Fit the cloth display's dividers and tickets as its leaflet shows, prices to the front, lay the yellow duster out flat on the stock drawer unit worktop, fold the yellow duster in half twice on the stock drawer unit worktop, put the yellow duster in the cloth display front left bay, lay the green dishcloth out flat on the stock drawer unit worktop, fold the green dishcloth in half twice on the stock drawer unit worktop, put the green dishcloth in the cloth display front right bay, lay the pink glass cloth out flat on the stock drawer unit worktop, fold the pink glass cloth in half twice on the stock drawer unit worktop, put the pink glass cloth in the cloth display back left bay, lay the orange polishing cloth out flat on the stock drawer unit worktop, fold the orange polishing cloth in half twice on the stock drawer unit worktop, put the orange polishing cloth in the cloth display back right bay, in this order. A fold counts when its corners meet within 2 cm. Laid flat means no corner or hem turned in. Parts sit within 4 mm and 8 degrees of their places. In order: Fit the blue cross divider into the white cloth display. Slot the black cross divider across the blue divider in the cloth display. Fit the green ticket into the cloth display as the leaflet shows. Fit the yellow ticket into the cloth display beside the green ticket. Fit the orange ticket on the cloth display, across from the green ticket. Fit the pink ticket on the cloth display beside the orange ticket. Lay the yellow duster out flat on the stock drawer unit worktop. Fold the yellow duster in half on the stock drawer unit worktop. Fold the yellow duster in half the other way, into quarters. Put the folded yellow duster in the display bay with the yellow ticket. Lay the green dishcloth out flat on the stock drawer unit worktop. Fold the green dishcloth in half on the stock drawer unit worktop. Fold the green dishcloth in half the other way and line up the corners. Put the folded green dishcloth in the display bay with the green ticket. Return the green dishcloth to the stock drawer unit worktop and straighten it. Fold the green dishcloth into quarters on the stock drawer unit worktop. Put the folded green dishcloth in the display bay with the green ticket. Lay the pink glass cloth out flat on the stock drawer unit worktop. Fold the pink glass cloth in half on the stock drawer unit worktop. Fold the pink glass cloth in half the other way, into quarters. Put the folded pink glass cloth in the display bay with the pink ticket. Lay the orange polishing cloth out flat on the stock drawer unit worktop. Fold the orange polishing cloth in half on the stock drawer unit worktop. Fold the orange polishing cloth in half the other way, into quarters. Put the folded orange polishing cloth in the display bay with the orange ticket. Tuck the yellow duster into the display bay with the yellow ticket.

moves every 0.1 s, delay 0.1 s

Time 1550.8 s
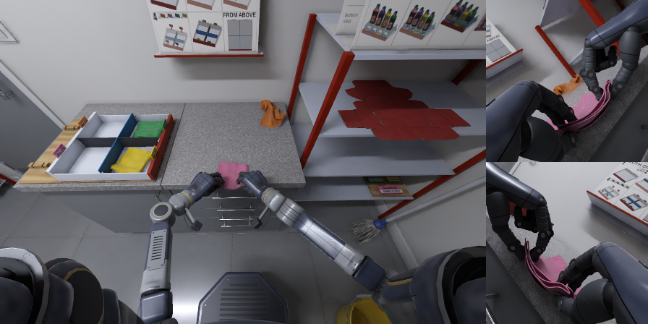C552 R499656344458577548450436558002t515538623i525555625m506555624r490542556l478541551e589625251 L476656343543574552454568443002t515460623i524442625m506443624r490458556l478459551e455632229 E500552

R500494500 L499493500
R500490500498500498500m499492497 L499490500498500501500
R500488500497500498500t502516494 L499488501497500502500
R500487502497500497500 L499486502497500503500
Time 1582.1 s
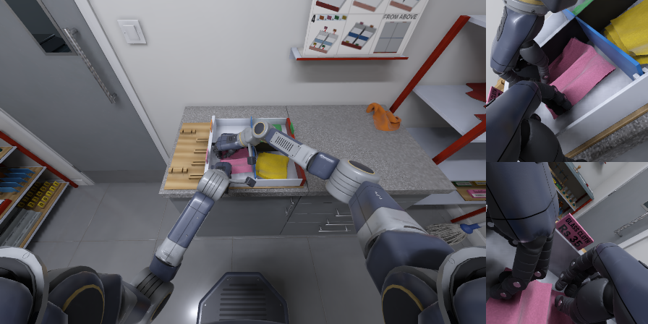C552 R478649373476595521403474503004t515537625i523556626m506556626r490540566l479539559e567595308 L484653344500600509500509400070t515496624i524411626m506411625r490460566l479460559e444633252 E500552

R500504499
Lm500496501
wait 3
R500501499 Lm500497501
hold
R500500499
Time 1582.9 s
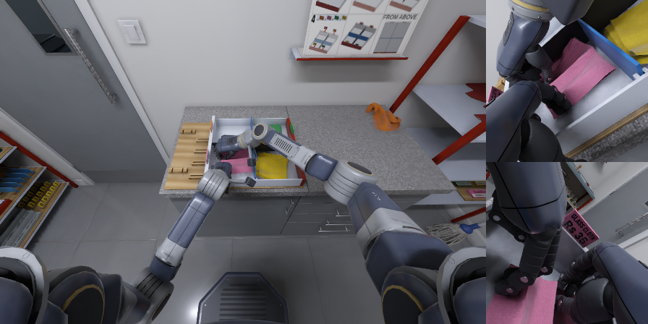C552 R478650374476595521403475503004t515538624i523556626m506556626r490540566l479539559e566596308 L484652344500600509500509400070t515496624i524411626m506411626r490460566l479460559e444633252 E500552

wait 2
R500500500
R500499501 L499500500
R500499502t500499500
R500500502t499499500
R500500502 Lm500497500
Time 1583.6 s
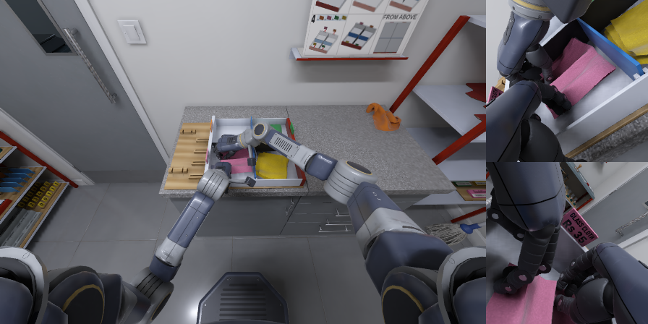C552 R478650374476595521403474503003t515538624i523556626m506556626r490540566l479539559e565595308 L484652344500600509500509400070t515496624i524411626m506410626r490460566l479460559e444633252 E500552

R501499503
R501499503
R500500503 Lm500498500
R500500503
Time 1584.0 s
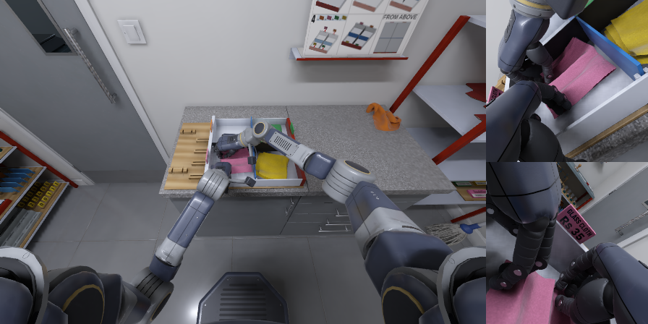C552 R478650376476595521403475503004t515537624i523556626m506556626r490540566l479539559e564595309 L484652344500600509500509400071t515496624i524411626m506410626r490460566l479460559e444633252 E500552

R501500503
R500500502 L500501499m500498500
R500499502
hold
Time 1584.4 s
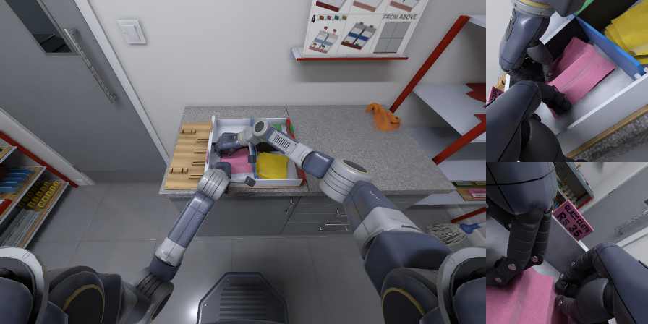C552 R478650377476595521403475503004t515537624i523556626m506556626r490540566l479539559e563595309 L484652344500600509501509400071t515496624i524411626m507410625r490460566l479460559e444633252 E500552

Lm500499500
Rt499499500
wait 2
R500495499
R501489499500501501500
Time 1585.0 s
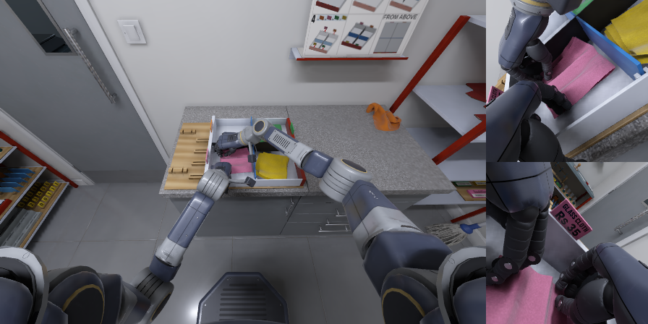C552 R478650377476595521403475503004t515537624i523556626m506556626r490540566l479539559e563594309 L484653344500600509501509400071t515496624i524411626m507410625r490460566l479460559e444633252 E500552

R502483498499502500500
R504479496498503499500t501500500 Lm499500501
R505477495498504498500
R506478496498504498500t501497500i500503500m500503500
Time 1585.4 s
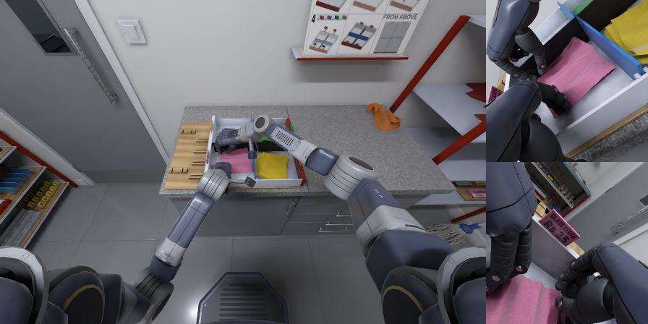C552 R479644377476595521403475506004t514537624i523556626m506556626r490540566l479539559e567592310 L484653344500600509501509400071t515496624i524411626m507410625r490460566l479460559e444633252 E500552

R509481497496506498500e514484504
R513483498495509498500t500497500i500504500m500504500e515483503
R515484499495510498500t500496500i500505500m500505500
R515485499495510498500
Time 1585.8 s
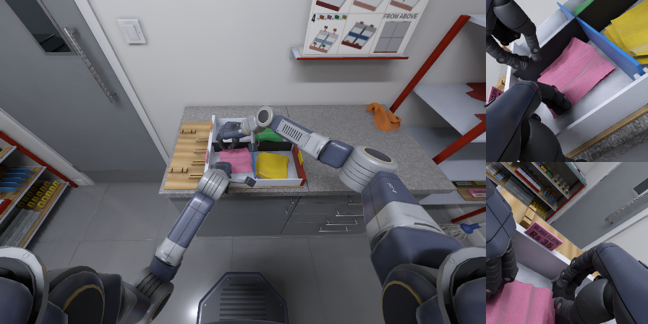C552 R485634376482597517404479519011t515534624i523560626m506560626r490540566l479539559e575584311 L484652344500600509500509400070t515496624i524411626m506410626r490460566l479460559e444633252 E500552

R513489499496508498500t500496500i500504500m500504500
R509492500497506499500
R504496500
R501498499 Lm501500500
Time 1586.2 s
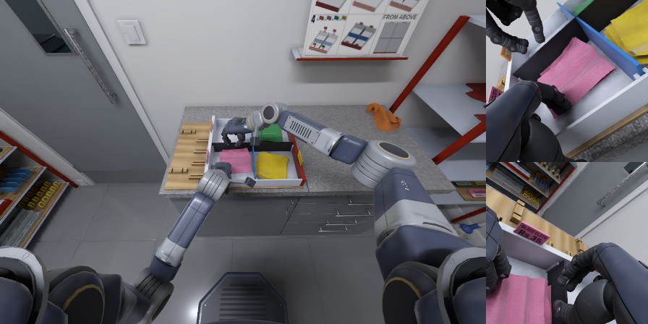C552 R490630376486598514406482530020t515530624i523564625m506564626r490540566l479539559e579581311 L484653344500600509500509400070t515496624i524411626m506410626r490460566l479460559e444633252 E500552

hold
hold
R502497496499501500500 L500497500
R505495492499503500500t500499500i500501500m500501500 L500493500
R509494488498504501500 L500488501m499500500
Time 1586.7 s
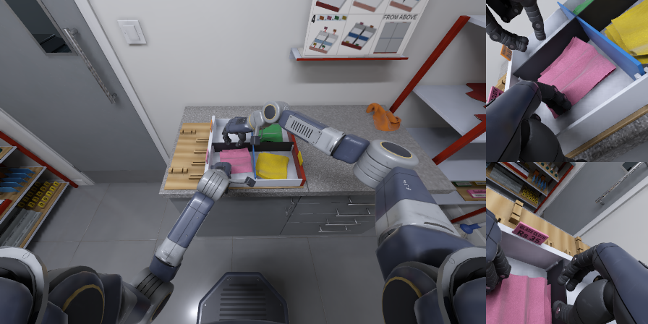C552 R491630375486598513407482532020t515529624i523564626m506565626r490540566l479539559e581580310 L484652344500600509501509400070t515496624i524411626m507410625r490460566l479460559e444633253 E500552

R510493486497505501500t500498500i500501500m500501500 L501484501500501500500t500498500i500502500m499502500
R509493489498505500500i500501500e513491497 L500480501500502500500t500495500i500501500
R506494492499504500500t500498500i500501500m500502500 L499479500500503500500t500497500i500502500m500503500
R506495494499503500500i500501500 L499479500500503500500t500497500
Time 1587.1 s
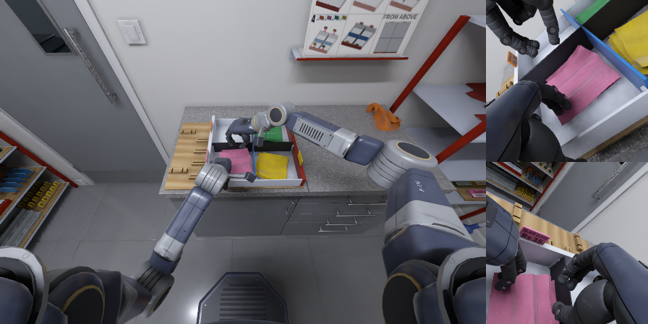C552 R494627370486598511410483539023t515528624i523566626m506566626r490540566l479539559e587577308 L484644345500600509499509400066t515493624i524412626m506412626r490460566l479460559e443632258 E500552

R506496495499503499500i500501500 L499479501500504500500t501492500i500505500m500505499r500500498l500500498
R506496496499503499500i500501500 L498481501500505500500t500497500i500504500m500503500r499500500l500501500
R504496495499502500500t500499500i500501500 L497483501501506499500t500496500i500502500m500503500
R504496495499502500500 L496486502501508499500t499500500i500502500m500503500r500500501
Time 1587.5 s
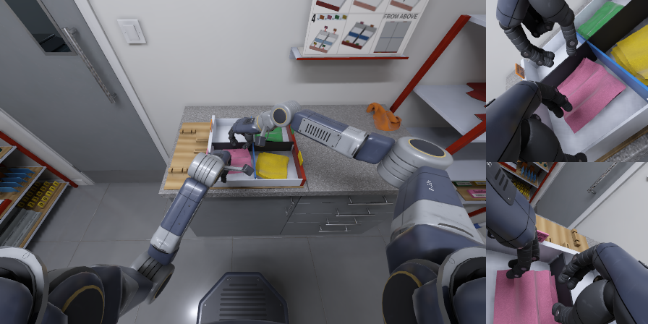C552 R497625369487599510411484543025t515527624i523567626m506567626r490540566l479539559e590575307 L483636345501600509492509401057t515488624i524416626m506416625r490460565l478461559e442631262 E500552

R504497495499502500500i500501500m500501500 L495488504501509500500t500497500m500502500
R504498495499502500500 L496490505501510500500t501490499i500505499m500504499r500499498l501499498
R504498496499502500500 L496491505501510500500t500496500i500505500m500505500r500500501l501500500
R504498496499502500500 L495490505500510500500t500501500i500501500m500501500r500500501
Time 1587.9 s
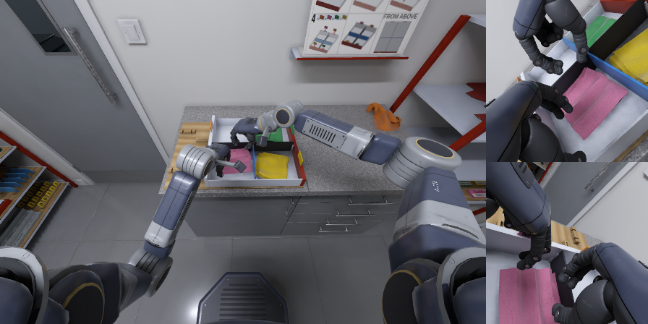C552 R499624367487599509412484546027t515526624i524568626m506568626r490540566l479539559e592574306 L482632347502599510480510403051t515484624i524419625m506419625r490460565l479461559e441630265 E500552

R504498496t500499501 L495490504500511499500t500497500i500502500m500502500r500500501l500500501
R504498496500502500500 L495491504501511499500t500498500i500503500m500503500
R504497495499502500500t500499500i500501500m500501500 L495491504501510500500t500497500i500502500m500502500
R504497495499502500500 L496490504501510500500t500492499i500505500m500505500r500500498l500500498
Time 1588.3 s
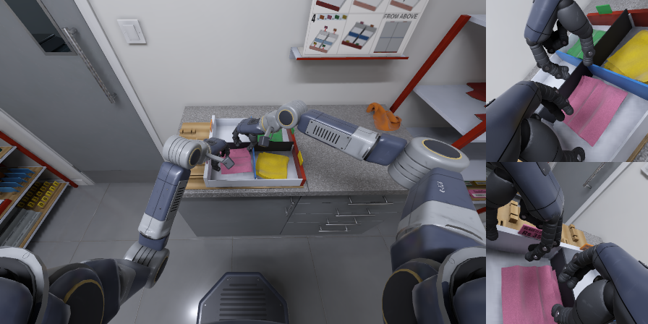C552 R501623366487599509414485549028t515525625i524568626m506568626r490540566l479539559e594573305 L480627350505599511463511408042t515481624i524423625m506423625r490460566l479461559e438628269 E500552

R504498496499502500500 L496491504501510499500t500496500i500505500r500501500l500500501
R504499496499502500500 L495490505501510499500i500505500m500504500r500500501l500500501
R504498496 L495491504500510500500i500501500m501500500r500500501
R503498496500501500500 L496493503500508500500t500494499i500503500m500503500r500499499l501500499
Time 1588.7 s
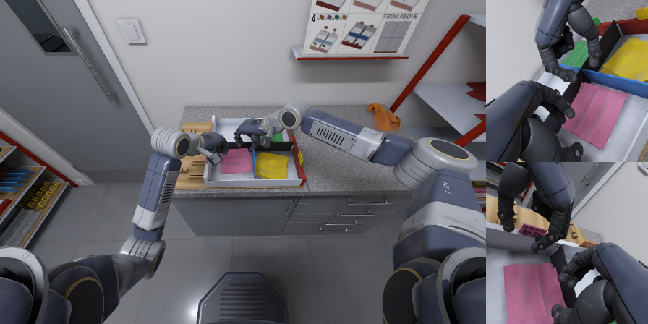C552 R503623364488599507415485551029t515525624i524569626m506569626r490540566l479539559e596573304 L478623352507599511449513415033t515476624i524428625m506428625r490460566l478461560e435626274 E500552

R502498497500501500500e501495500 L498494501501505500500t500499500i500501500m500500501r500500499l501500500
L499497500t500493499i500505499m500504499r500500499l500500499
R500499498 L499499499500501500500t500502501i500501500m500502500r500500501l500500501
L500500499t500496499i500503499m500503499r499500500l500500499
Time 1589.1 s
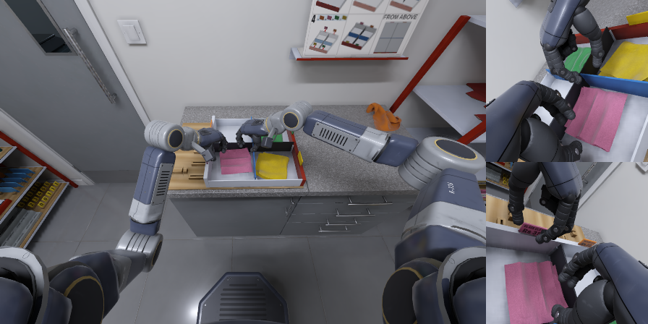C552 R504623364488599507416486552029t515525624i524569626m506569626r490540566l479539559e597572303 L477622353507599511443513419026t515472624i524431625m506430625r490460565l479461559e434625275 E500552

Lt500504501i500499501m500500501r500500501l500500501
L500499499
hold
R501499498500502500500
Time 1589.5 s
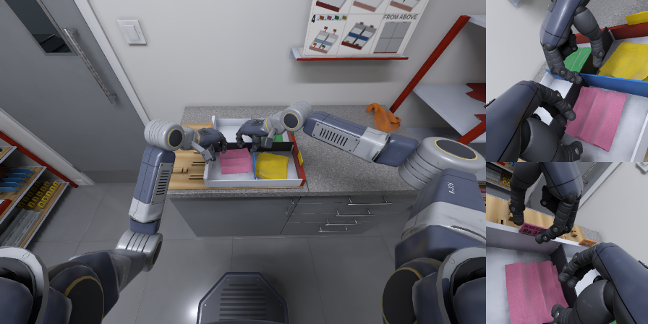C552 R504623363488599507416486552029t515525624i524569626m506569626r490540566l479539559e597572303 L477622353507599510443513419029t515475625i524431626m506431626r490460566l478461560e434625275 E500552

R504499497500505500500
R507498496500509500500
R510497494500512500500
R511498493500513500500
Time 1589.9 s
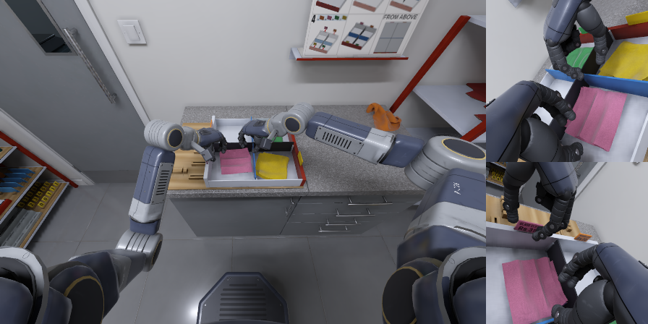C552 R507622362489599509423486562029t515525624i524569626m506569626r490540566l479539559e600569301 L477622353507599510443513419030t515475625i524431626m506431626r490460566l478461560e434625275 E500552

R512498493500514500500
R511498493500514499500e506494496
R511499494500514499500e504496497
R509499495500514500500e503501497
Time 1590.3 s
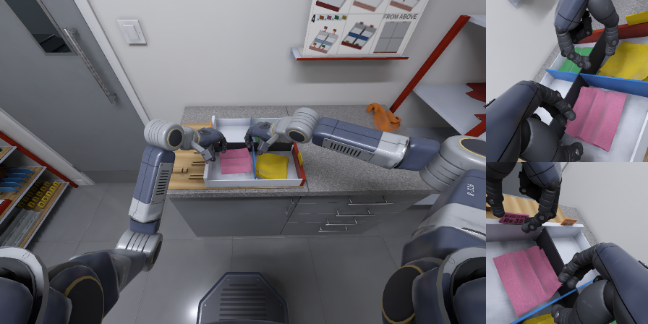C552 R512622360491599511438486577029t515525624i524569626m506569626r490540566l479539559e603567299 L477621353507599510443513419030t515475625i524431626m506431626r490460566l478461560e434625275 E500552

R508499496500514500500
R507499497500514500500
R507499498500514500500
R507499498500514500500
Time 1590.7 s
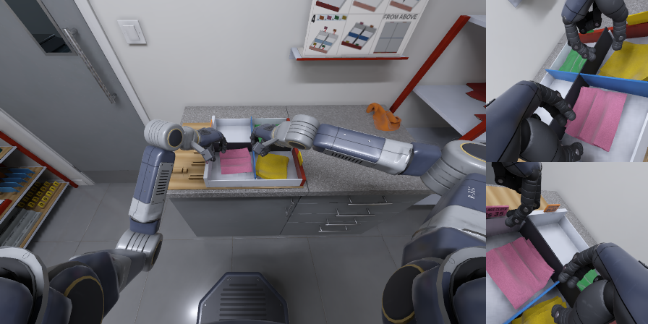C552 R516621359493599513456486589029t515525624i524569626m506569626r490540566l479539559e603570298 L477622353507599510443513419030t515475625i524431626m506431626r490460566l478461560e434625275 E500552

R506499497500514500500
R505499497500512500500e495502504
R504499498500509499500
R503499498500506499500
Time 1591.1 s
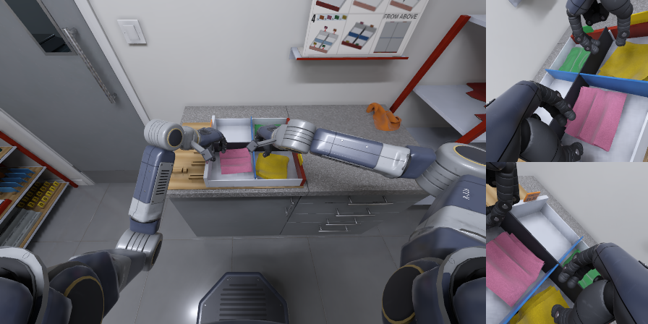C552 R518621359496599514473486595029t515525624i524569626m506569626r490540566l479539559e602571299 L477621353507599510443513419030t515475625i524431626m506431626r490460566l478461560e434625275 E500552

hold
hold
hold
B500498500
B502493500
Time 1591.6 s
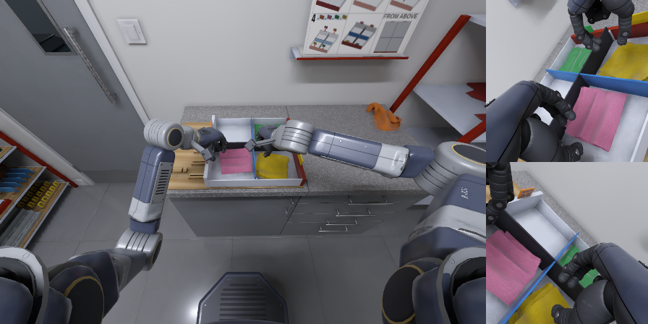C552 R519621359496599514475486596029t515525624i524569626m506569626r490540566l479539559e602571299 L477621353507599510443513419030t515475625i524431626m506431626r490460566l478461560e434625275 E500552

B504487500
B506479500
B508472500
B510465500
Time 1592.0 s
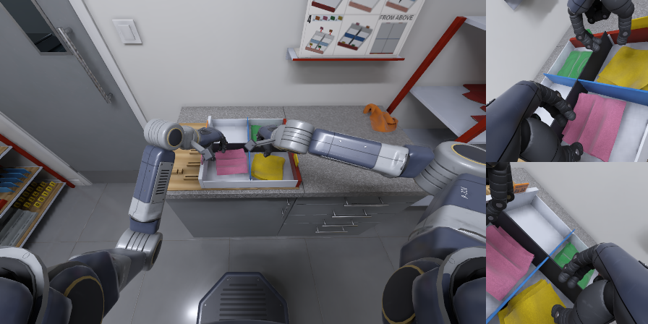C552 R519621359497599514475486596029t515525624i524569626m506569626r490540566l479539559e603571300 L477621353508599510443513419030t515475625i524431626m506431626r490460566l478461560e435625276 E500552

B511459500
B512454500
B514449500
B515445500
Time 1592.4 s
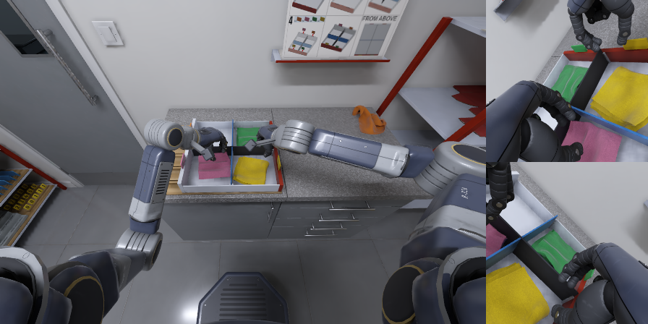C552 R519621359496599514475486596029t515525624i524569626m506569626r490540566l479539559e600571299 L477621353507599510443513419030t515475625i524431626m506431626r490460566l478461560e432625275 E500552

B516441500
B517437500
B518434500
B519433500
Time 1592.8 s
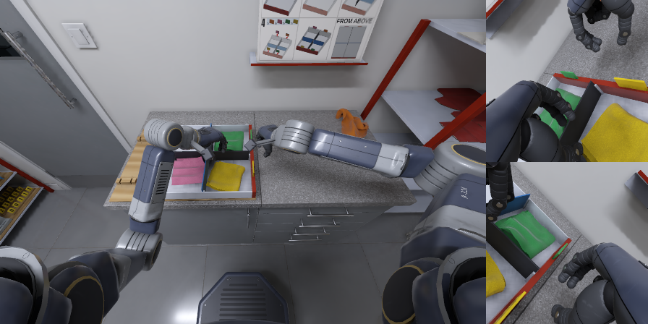C552 R519621359496599514475486596029t515525624i524569626m506569626r490540566l479539559e602571299 L477621353507599510443513419030t515475625i524431626m506431626r490460566l478461560e434625275 E500552

B519432500
B519432500
B518433500
B518434500
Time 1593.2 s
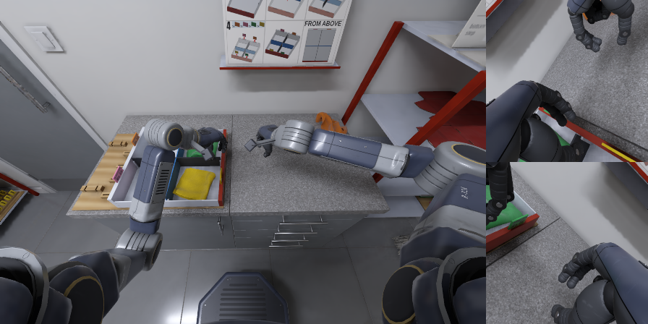C552 R518621358496599514475486596029t515525624i524569626m506569626r490540566l479539559e602571299 L477621353507599510443513419030t515475625i524431626m506431626r490460566l478461560e434625275 E500552

B518436500
B517439500
B515443500
B514447500
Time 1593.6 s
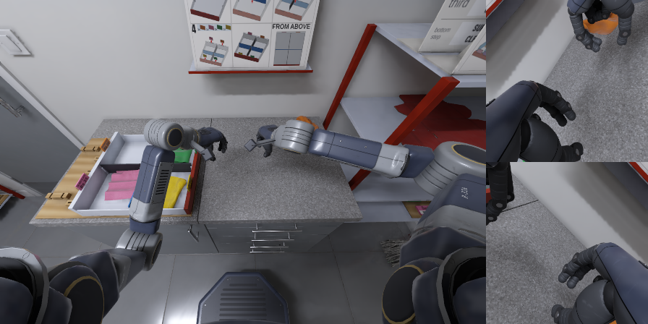C552 R518621358496599514475486596029t515525624i524569626m506569626r490540566l479539559e601571299 L477621353507599510443512419030t515475625i524431626m506431626r490460566l478461560e433625275 E500552

R498499498 B513452500
B512458500
B510464500
B509470500
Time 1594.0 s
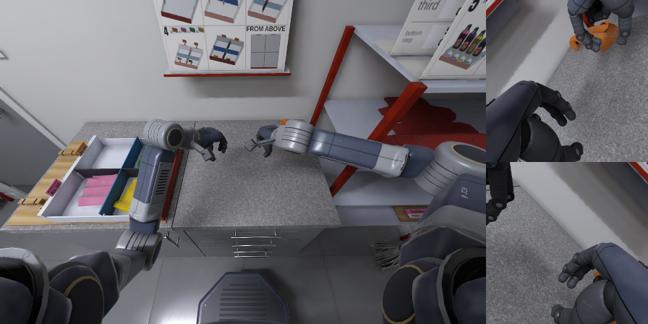C552 R518621358496599514475486596029t515525624i524569626m506569626r490540566l479539559e601571299 L477621353507599510443512419030t515475625i524431626m506431626r490460566l478461560e433625275 E500552

B507476500
B504483500
B502491500
hold
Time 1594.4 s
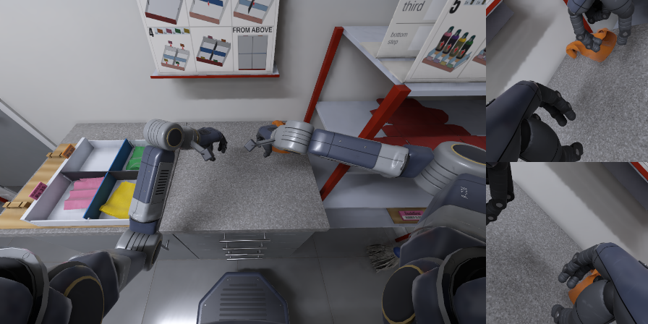C552 R518621358496599513475486596029t515525624i524569626m506569626r490540566l479539559e601571299 L476621353507599510443512419030t515475625i524431626m506431626r490460566l478461560e433625275 E500552

hold
hold
hold
hold
